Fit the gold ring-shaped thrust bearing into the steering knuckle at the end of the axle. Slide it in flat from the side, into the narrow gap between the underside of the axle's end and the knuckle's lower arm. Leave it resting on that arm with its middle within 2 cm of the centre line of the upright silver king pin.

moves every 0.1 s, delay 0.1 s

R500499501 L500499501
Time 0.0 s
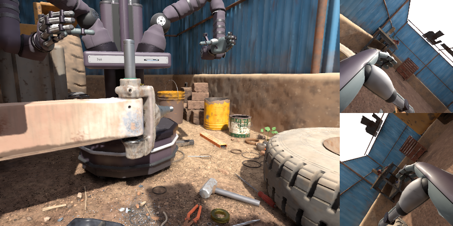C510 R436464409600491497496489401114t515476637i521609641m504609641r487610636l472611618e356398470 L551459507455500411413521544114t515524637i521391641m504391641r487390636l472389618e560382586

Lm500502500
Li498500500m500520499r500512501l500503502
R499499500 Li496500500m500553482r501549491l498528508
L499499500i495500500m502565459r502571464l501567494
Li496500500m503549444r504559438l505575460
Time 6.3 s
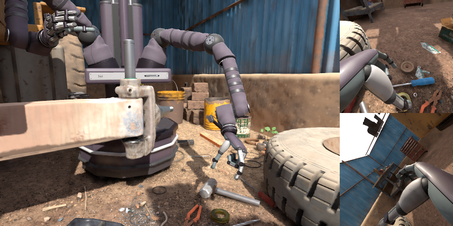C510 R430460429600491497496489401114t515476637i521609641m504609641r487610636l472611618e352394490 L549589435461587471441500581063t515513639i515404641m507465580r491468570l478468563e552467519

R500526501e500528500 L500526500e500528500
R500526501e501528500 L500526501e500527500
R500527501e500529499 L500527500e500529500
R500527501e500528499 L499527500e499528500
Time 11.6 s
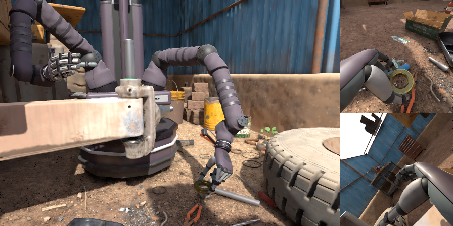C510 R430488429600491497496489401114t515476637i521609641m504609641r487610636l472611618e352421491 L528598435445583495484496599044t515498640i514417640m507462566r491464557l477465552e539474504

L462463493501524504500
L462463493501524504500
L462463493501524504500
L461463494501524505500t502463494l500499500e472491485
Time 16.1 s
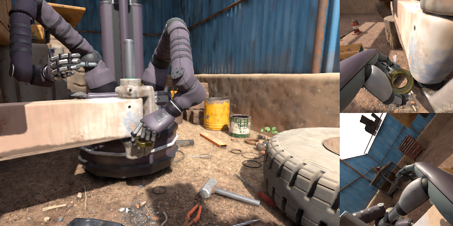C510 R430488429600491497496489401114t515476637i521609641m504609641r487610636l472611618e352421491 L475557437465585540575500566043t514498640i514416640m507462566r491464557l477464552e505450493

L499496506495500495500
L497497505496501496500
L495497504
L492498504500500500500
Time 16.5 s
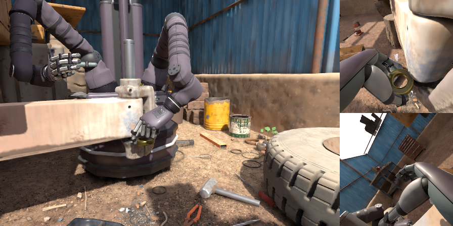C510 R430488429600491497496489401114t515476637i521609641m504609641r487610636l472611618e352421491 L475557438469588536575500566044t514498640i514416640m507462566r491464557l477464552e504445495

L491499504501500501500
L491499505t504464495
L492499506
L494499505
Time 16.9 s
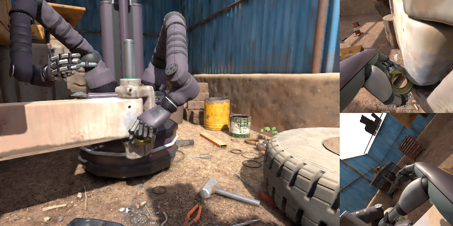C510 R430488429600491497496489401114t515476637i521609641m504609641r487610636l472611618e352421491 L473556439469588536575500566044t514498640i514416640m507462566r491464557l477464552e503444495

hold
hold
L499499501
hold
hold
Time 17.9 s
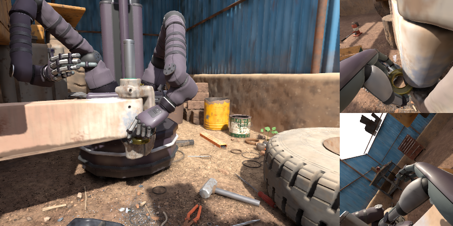C510 R430488429600491497496489401114t515476637i521609641m504609641r487610636l472611618e352421491 L471556440468588536575500566048t515501640i514414641m507462566r491464557l477464552e503444495

Lm500501507r500503507l500502505
Lt500503500i501498500m500501507r500504508l500502505
Li501501500m500500507r500501507l500501506
Lt500499500m500501506r500501505l501502505
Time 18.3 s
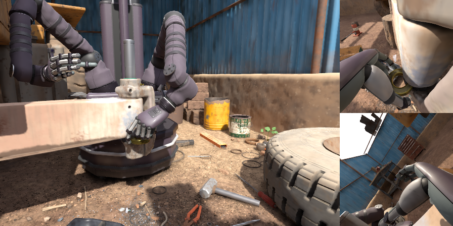C510 R430488429600491497496489401114t515476637i521609641m504609641r487610636l472611618e352421491 L471557440468588536575500566055t515507640i515410641m507463573r491468565l477466557e503444495

Lt500499500m500502505r500500504l501502504
Lm500501504l501502503
hold
Lm500500501l500500501
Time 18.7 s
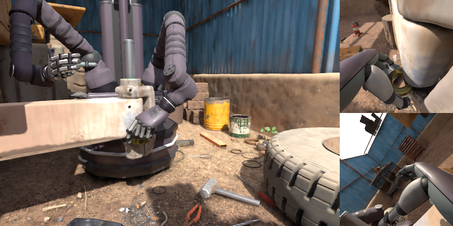C510 R430488429600491497496489401114t515476637i521609641m504609641r487610636l472611618e352421491 L471557440468588536575500566053t515506640i515410641m507465580r491468570l478469563e503444495

hold
L501499499
L504499496
L509499492
L517500484
L525500479e505521492
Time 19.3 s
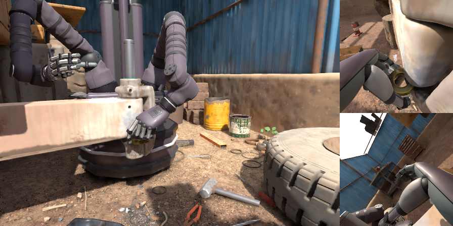C510 R430488429600491497496489401114t515476637i521609641m504609641r487610636l472611618e352421491 L473556439468588536575500566053t515506640i515410641m507465580r491468570l478468563e504445495

L533501484e509520494
L538500493e514514498
L535500506500499501500e516504503
L529499514
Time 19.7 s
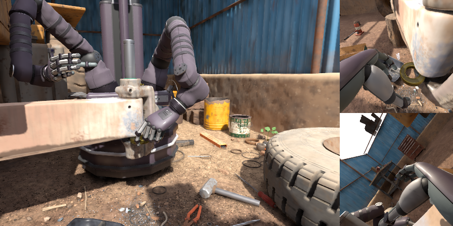C510 R430488429600491497496489401114t515476637i521609641m504609641r487610636l472611618e352421491 L483557434468588537575500566053t515506640i515410641m507465580r491468570l478468563e508450494

L514499518
L500499518
L489499519
L484498521500499500500
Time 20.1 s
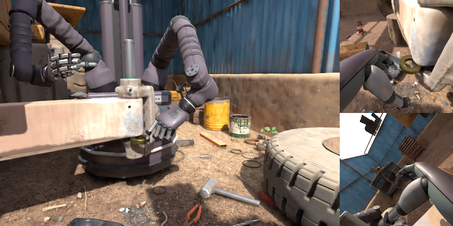C510 R430488429600491497496489401114t515476637i521609641m504609641r487610636l472611618e352421491 L488557439467587536574500567053t515506640i515410641m507465580r491468570l478468563e510446496

L483499521
L483499520
L486499517
L489499514
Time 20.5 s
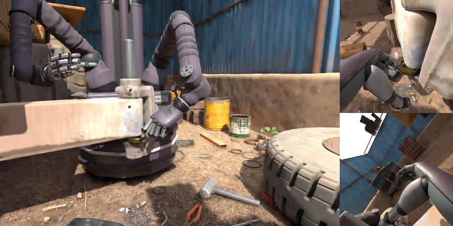C510 R430488429600491497496489401114t515476637i521609641m504609641r487610636l472611618e352421491 L482557446467587536574500568053t515506640i515410641m507465580r491468570l478468563e509441498

L490499512
L492499510
L494499507
hold
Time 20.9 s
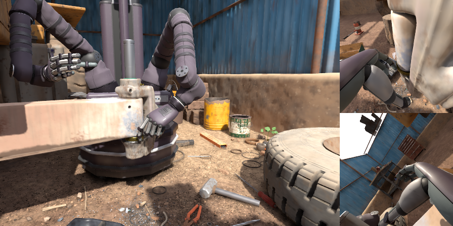C510 R430488429600491497496489401114t515476637i521609641m504609641r487610636l472611618e352421491 L479557449467587536574500568053t515506640i515410641m507465580r491468570l478468563e509439499

hold
hold
L503498497500500499500i501501499
L507496493499500498500
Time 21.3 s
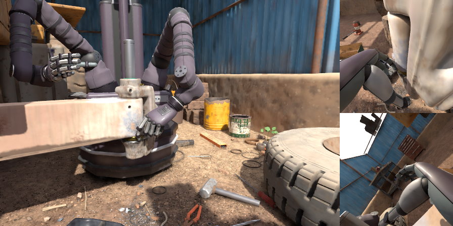C510 R430488429600491497496489401114t515476637i521609641m504609641r487610636l472611618e352421491 L479557450467587536574500568053t515506640i515411641m507465580r491468570l478468563e509439499

L515492484i500499500
L522487475498501498500i499499501
L531483465497501498500
L536480459497501498500
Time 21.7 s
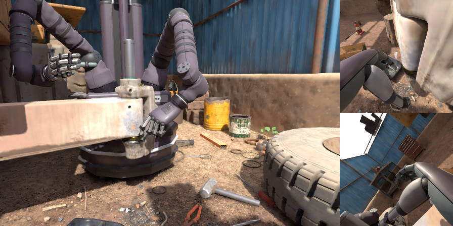C510 R430488429600491497496489401114t515476637i521609641m504609641r487610636l472611618e352421491 L485553442469589535574499567053t515506640i515410641m507465580r491468570l478468563e509441498

L536480460497501498500e503519492
L532482464498500498500
L525486473498500498500
L517490481
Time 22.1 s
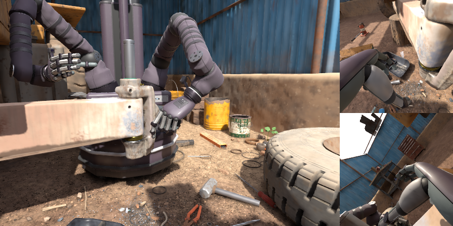C510 R430488429600491497496489401114t515476637i521609641m504609641r487610636l472611618e352421491 L496548430472590533575499567053t515506640i515410641m507465580r491468570l478468563e510446496

L510494490
hold
hold
hold
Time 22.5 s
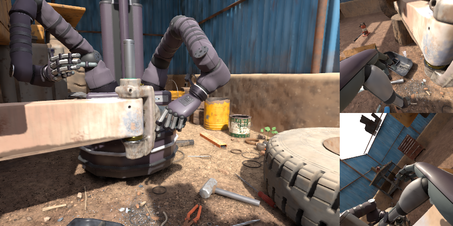C510 R430488429600491497496489401114t515476637i521609641m504609641r487610636l472611618e352421491 L498547428472591532575499567053t515506640i515410641m507465580r491468570l478468563e511448496

hold
hold
hold
L500499500
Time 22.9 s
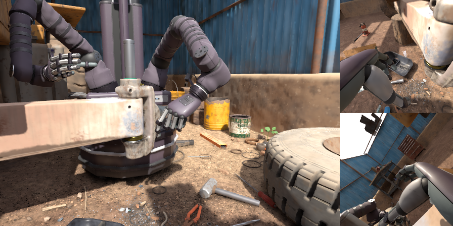C510 R430488429600491497496489401114t515476637i521609641m504609641r487610636l472611618e352421491 L498547428472591532575499567053t515506640i515410641m507465580r491468570l478468563e511448496

hold
hold
hold
hold
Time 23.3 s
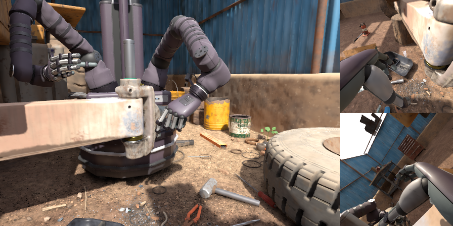C510 R430488429600491497496489401114t515476637i521609641m504609641r487610636l472611618e352421491 L498547428472591532575499567053t515506640i515410641m507465580r491468570l478468563e511448496

done
